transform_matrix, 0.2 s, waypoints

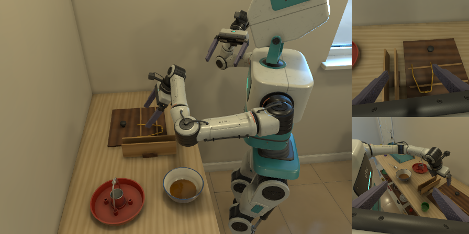R 270 -118 393, 28 82 -50, 92 -38 -10, 128. L 576 65 174, 52 8 -85, 33 -94 12, 125. Base. Camera 242 1018 930, 16 -78 -61, -98 -21 0
right matrix: 0.267 0.921 0.284 0.270 0.432 -0.378 0.819 -0.118 0.862 -0.096 -0.498 0.393; gripper: 0.128
left matrix: 0.790 0.330 0.516 0.576 0.341 -0.937 0.076 0.065 0.509 0.116 -0.853 0.174; gripper: 0.125
base: 0.000 0.000 0.000

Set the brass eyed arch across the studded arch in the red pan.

right matrix: 0.267 0.921 0.283 0.270 0.431 -0.377 0.820 -0.118 0.862 -0.097 -0.497 0.393
left matrix: 0.741 0.312 0.594 0.568 0.289 -0.948 0.137 0.022 0.606 0.070 -0.792 0.156
